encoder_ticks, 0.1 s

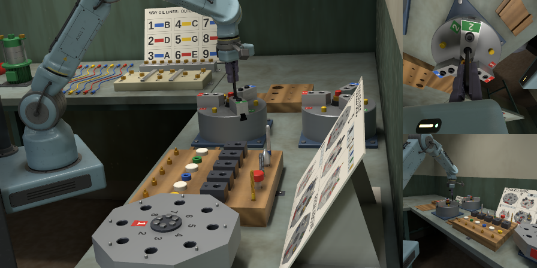R joints 26 31 9 86 -26 73 -137, 576 -191 188, 1 -1 -100, -98 -19 -1, 7. Torso joints 457. Base. Camera -163 -1643 622, 37 86 -35, 90 -42 -9
2346,2402,2151,3030,1751,2881,488,7,457,0,0,2048

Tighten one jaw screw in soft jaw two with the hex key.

2344,2404,2149,3033,1754,2875,501,0,457,0,0,2048
